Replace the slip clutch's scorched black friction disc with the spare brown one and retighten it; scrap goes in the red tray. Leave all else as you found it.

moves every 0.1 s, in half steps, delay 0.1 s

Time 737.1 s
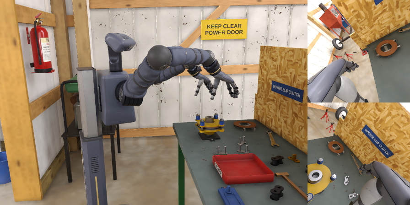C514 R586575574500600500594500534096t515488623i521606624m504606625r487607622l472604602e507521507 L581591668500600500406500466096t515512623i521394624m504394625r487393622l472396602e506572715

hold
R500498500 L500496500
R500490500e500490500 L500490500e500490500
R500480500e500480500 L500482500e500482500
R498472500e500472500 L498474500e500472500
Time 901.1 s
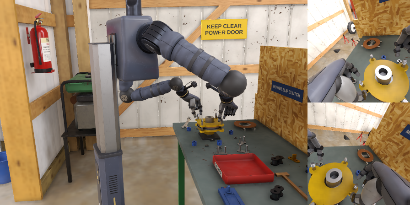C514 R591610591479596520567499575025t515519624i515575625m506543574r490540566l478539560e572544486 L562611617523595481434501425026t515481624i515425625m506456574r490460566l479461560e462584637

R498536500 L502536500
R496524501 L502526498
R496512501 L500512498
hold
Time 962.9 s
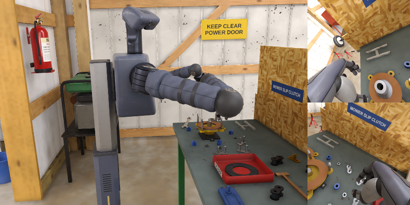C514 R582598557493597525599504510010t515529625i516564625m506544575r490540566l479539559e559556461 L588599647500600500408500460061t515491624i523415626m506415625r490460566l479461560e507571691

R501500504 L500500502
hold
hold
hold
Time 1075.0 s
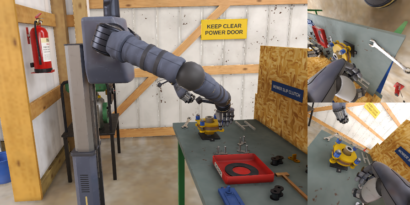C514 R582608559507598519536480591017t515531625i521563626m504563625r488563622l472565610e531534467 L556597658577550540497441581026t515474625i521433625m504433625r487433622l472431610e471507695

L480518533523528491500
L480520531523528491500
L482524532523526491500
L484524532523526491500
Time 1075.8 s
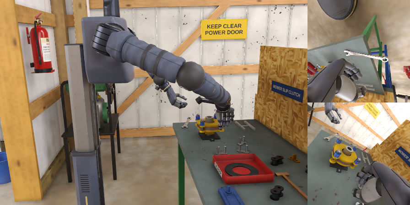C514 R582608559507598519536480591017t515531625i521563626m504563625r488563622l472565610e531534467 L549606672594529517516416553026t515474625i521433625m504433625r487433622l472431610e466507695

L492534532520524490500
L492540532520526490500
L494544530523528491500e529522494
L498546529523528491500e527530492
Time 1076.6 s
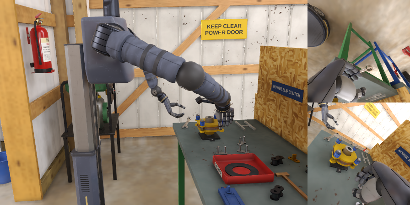C514 R581608559507598519536480591017t515531625i521563626m504563625r488563622l472565610e531534467 L548625684598514484516402515026t515474625i521433625m504433625r487433622l472431610e479517692

L508560531521524492500
L505548525517520494500
L504532518513514495500e508538482
L502516508e498522492
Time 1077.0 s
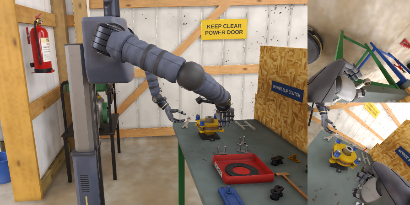C514 R582608559507598519536480591017t515531625i521563626m504563625r488563622l472565610e531534467 L550636689595511470512401500026t515474625i521433625m504433625r487433622l472431610e488530687

hold
hold
hold
hold
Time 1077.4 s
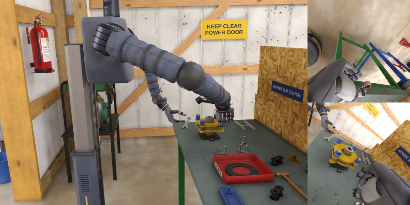C514 R581608559507598519536480591017t515531625i521563626m504563625r488563622l472565610e531534467 L550638690594511468511401497026t515474625i521433625m504433625r487433622l472431610e488533686

hold
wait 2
L513502495
L527504492
L531504490
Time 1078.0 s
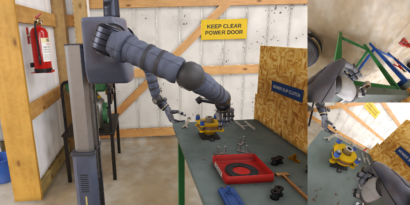C514 R581608559507598519536480591017t515531625i521563626m504563625r488563622l472565610e531534467 L551639690594511468511401497026t515474625i521433625m504433625r487433622l472431610e488533686

L527502492
L525502491
L521502494
L512502498
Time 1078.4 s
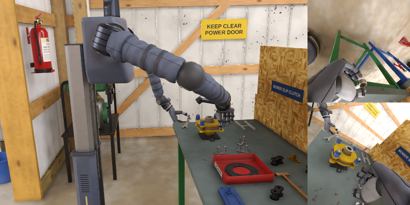C514 R582608559507598519536480591017t515531625i521563626m504563625r488563622l472565610e531534467 L557639688594511468511401497026t515474625i521433625m504433625r487433622l472431610e491535684

hold
L500500498
hold
Lt500494500i500504500m500504500r500504500l500505500
Lt500493500m500505500r500505500l500506500
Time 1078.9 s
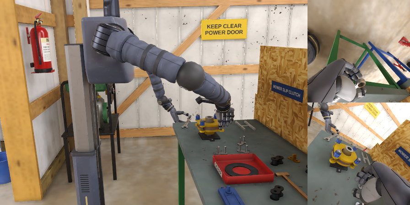C514 R582608559507598519536480591017t515531625i521563626m504563625r488563622l472565610e531534467 L559640687594511468511401497026t515474625i521433625m504433625r487433622l472431610e492536683

Li500504500m500505500r500505500l500506500
Lt500494500i500505500m500505500r500505500l500506500
Lt500495500m500505500r500505500l500506500
Lt500495500i500505500m500505500r500505500l500506500
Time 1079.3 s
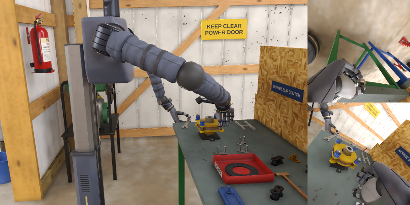C514 R582608559507598519536480591017t515531625i521563626m504563625r488563622l472565610e531534467 L559640687594511468511401497015t515467625i521437625m504438625r487438622l472437610e492535683

Lt500499500i500505500m500505500r500505500l500506500
Li500505500m500505500r500505500l500505500
Li500505500m500503500r500506500
Li500505500m500500499
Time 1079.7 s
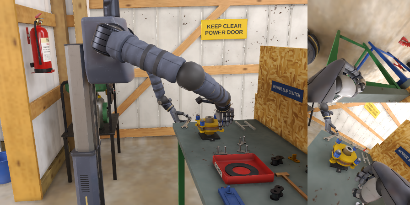C514 R582608559507598519536480591017t515531625i521563626m504563625r488563622l472565610e531534467 L559640688594511468511401497005t515464625i521444625m504444626r487445622l472445610e492535683

Lt500493498i500502499m500503499r500504500l501502500
Lt502480493i499507496m501506497r501503499
Lt503470487i499512494m501509497r501505498
Lt503470486i499514493m501510495r501506497
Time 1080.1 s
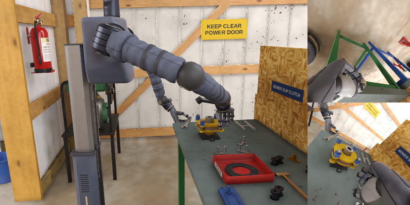C514 R582608559507598519536480591017t515531625i521563626m504563625r488563622l472565610e531534467 L559640688594511468511401497001t515462624i521447625m504445626r487448623l473448610e492536683

Lt503472486r501507497
Lm500511494
Lt502473487i500512495
hold
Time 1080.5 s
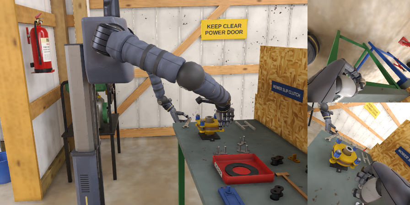C514 R582608559507598519536480591017t515531625i521563626m504563625r488563622l472565610e531534467 L559640688594511468511401497000t516460624i520449624m504445626r487448622l473448610e492536683

hold
L500498500500500500500l500495500
hold
Li498513494l500495500
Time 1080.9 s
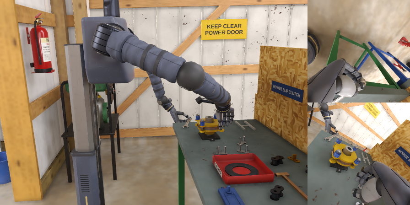C514 R582608559507598519536480591017t515531625i521563626m504563625r488563622l472565610e531534467 L559640688594511468511401497000t517460624i522448624m503445625r487448622l473448610e492535683

Ll500494500
Ll500493500
Ll500492500
Ll501491500
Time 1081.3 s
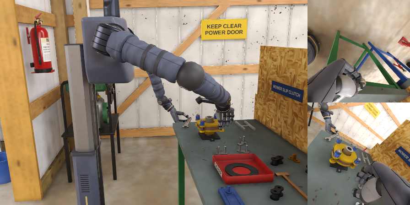C514 R582608559507598519536480591017t515531625i521563626m504563625r488563622l472565610e531534467 L559640688594511468511401496000t516460624i520449624m502445625r487448622l473440610e492535683

hold
hold
L498480498500498500500
L498456498500496502500
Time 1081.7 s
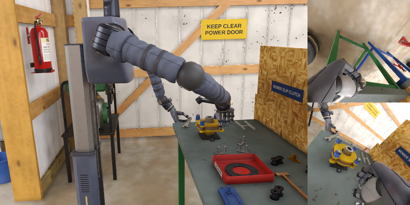C514 R582608559507598519536480591017t515531625i521563626m504563625r488563622l472565610e531534467 L559640688594511468511401496000t516460624i520449624m502445625r487448622l473432610e492535683

L500430498500488502500
R498498498 L501414494500482500500
L500418490500480500500
L499430486498480500500
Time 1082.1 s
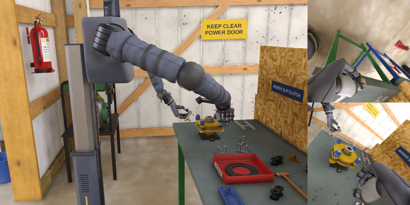C514 R582608559506598519536480591017t515531625i521563626m504563625r488563622l472565610e531534467 L559626688597512477512401496000t516460624i520449624m502445625r487448622l473431610e484523690

L499438486498480500500
L501444485500480500500
L501450484500480498500
L496454482498480498500
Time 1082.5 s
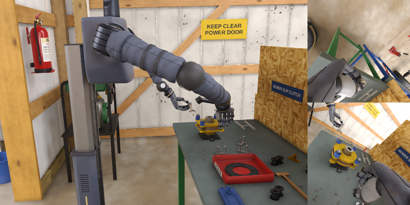C514 R581608559507598519536480591017t515531625i521563626m504563625r488563622l472565610e531533467 L559614686599513490513401498000t516460624i520449624m502445625r487448622l473431610e475513694

L494454481498476500500
L492454473500470500500
L486462464500466500500
L481478457498464500500
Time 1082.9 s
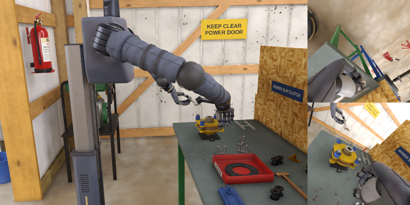C514 R581608559507598519536480591017t515531625i521563626m504563625r488563622l472565610e531533467 L558602681599512511512401501000t516460624i520449624m502445625r487448622l473431610e471509694

L478490454498464500500
L475498450500462500500
L471500447500462500500
L464500444500464498500
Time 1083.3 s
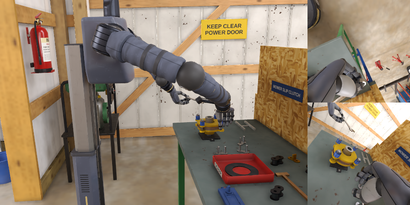C514 R581608559507598519536480591017t515531625i521563626m504563625r488563622l472565610e531533467 L553599673592513537512401505000t516460624i520449624m502445625r487448622l473431610e476513694

L459498441500464498500
L454498436500462498500
L449500433500462500500
L446500429500462500500
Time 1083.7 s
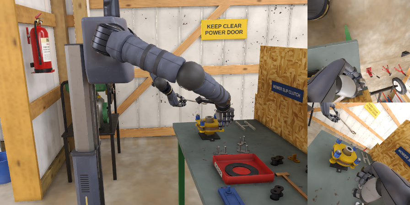C514 R581608559507598519536480591017t515531625i521563626m504563625r488563622l472565610e531533467 L545599662580513558510401508000t516460624i520449624m502445625r487448622l473431610e487523689

L442500426500462498500
L439500425500462498500e559570441
L441502424500464500500e570558432
L451504433500470500500e600518422
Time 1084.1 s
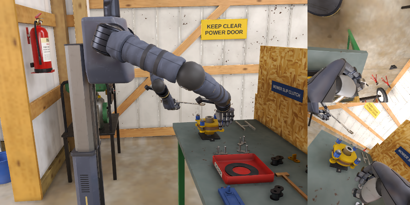C514 R582608559507598519536480591017t515531625i521563626m504563625r488563622l472565610e531533467 L530599645558514580508401511000t516460624i520449624m502445625r487448622l473431610e500538679

L460506447500476498500e619482414
L466506454502476498500e606476410
L458510445502470498500e582496403
L449516433500466498500e561514399
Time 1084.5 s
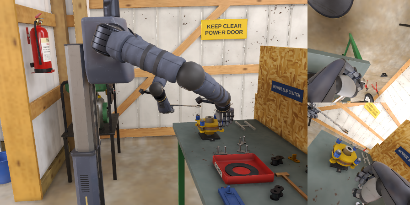C514 R582608559507598519536480591017t515531625i521563626m504563625r488563622l472565610e531533467 L519601633541513590505401512000t516460624i520449624m502445625r487448622l473431610e522539660

L452516438500470500500e536520417
L465512452500478500500e517520443
L481508475498488498500e506510472
L492504493
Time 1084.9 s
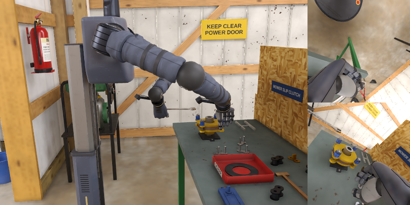C514 R581608559507598519536480591017t515531625i521563626m504563625r488563622l472565610e531533467 L510603621523513596503401512000t516460624i520449624m502445625r487448622l473431610e531542642

hold
L500500502500498500500
hold
hold
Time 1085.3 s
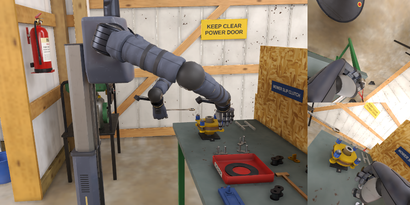C514 R581608559507598519536480591017t515531625i521563626m504563625r488563622l472565610e531533467 L508604619520513597502401513000t516460624i520449624m502445625r487448622l473431610e531543641

L505518497500496502500e508496490
L512536498501494504500e512492481
L516536499501494504500e509496484
L518530500
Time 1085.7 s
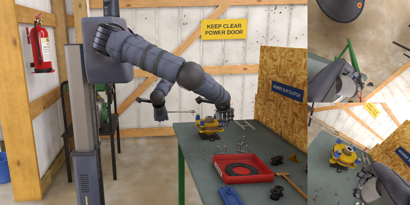C514 R581608559507598519536480591017t515531625i521563626m504563625r488563622l472565610e531533467 L509608619517513598504401513000t516460624i520449624m502445625r487448622l473431610e532542639

L519518502
L521506504
L521500504
L519498504
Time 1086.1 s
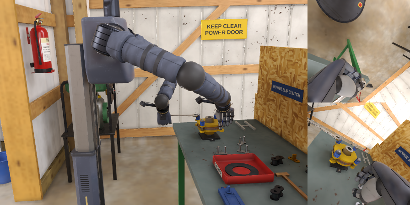C514 R581608559507598519536480591017t515531625i521563626m504563625r488563622l472565610e531533467 L513612619515513598505401512000t516460624i520449624m502445625r487448622l473431610e533542638

L513498501
hold
hold
hold
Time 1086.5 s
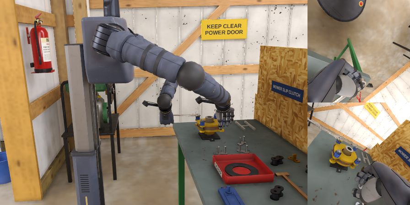C514 R581608559507598519536480591017t515531625i521563626m504563625r488563622l472565610e531533467 L516612620515513598505401513000t516460624i520449624m502445625r487448622l473431610e533540639

L501500514500508498500
L502500530500518498500
L505500542500526500500
L506498550500532500500
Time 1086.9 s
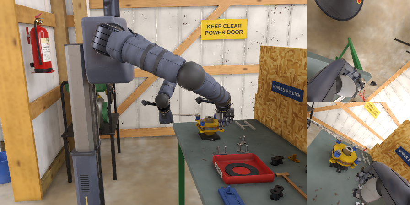C514 R581608559507598519536480591017t515531625i521563626m504563625r488563622l472565610e531533467 L517612623521513597505401512000t516460624i520449624m502445625r487448622l473431610e533539641

L511498555500534498500
L516500556500534498500
L518500556500534500500e490474541
L521500551500532500500e480480549
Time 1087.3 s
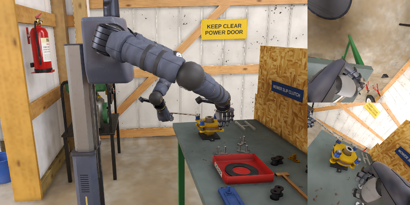C514 R581608559507598519536480591017t515531625i521563626m504563625r488563622l472565610e531533467 L520612634545513588508401511000t516460624i520449624m502445625r487448622l473431610e532534647

L519500541500526500500e474486550
L515500532500520500500e474490544
L510500520e483494528
L506500509500504498500e492498512
